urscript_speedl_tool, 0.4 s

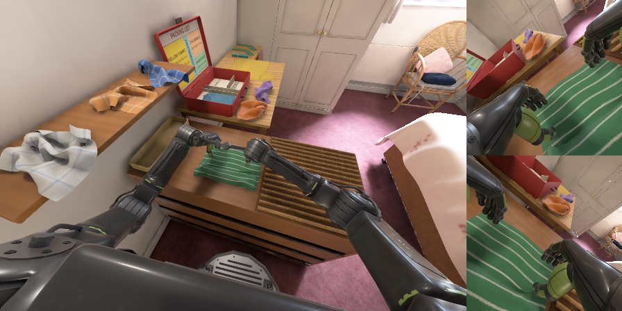R 72 562 450, -4 100 6, 21 -5 98, 50, tips 15 15 124, 21 80 125, 4 80 125, -13 80 122, -27 82 109. L -89 563 499, 7 100 2, -38 5 -92, 50, tips 15 -14 124, 21 -79 125, 4 -79 125, -13 -80 122, -27 -82 109. Base. Head 12 50. Camera 1316, 0 77 64, 100 0 0

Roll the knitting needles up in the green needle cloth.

speedl(in_tool([-0.011, 0.076, 0.037, 0.02, -0.01, 0.00]), a=5) # right
rq_move(122) # right
set_thumb([0.000, 0.000, 0.000]) # right
set_index([0.000, 0.000, 0.000]) # right
set_middle([0.000, 0.000, 0.000]) # right
set_ring([0.000, 0.000, 0.000]) # right
set_little([0.000, 0.000, 0.000]) # right
speedl(in_tool([-0.008, -0.078, 0.036, -0.02, -0.02, 0.01]), a=5) # left
rq_move(121) # left
set_thumb([0.000, 0.000, 0.000]) # left
set_index([0.000, 0.000, 0.000]) # left
set_middle([0.000, 0.000, 0.000]) # left
set_ring([0.000, 0.000, 0.000]) # left
set_little([0.000, 0.000, 0.000]) # left
set_base([0.000, 0.000, 0.000])
set_head([0.00, 0.00])
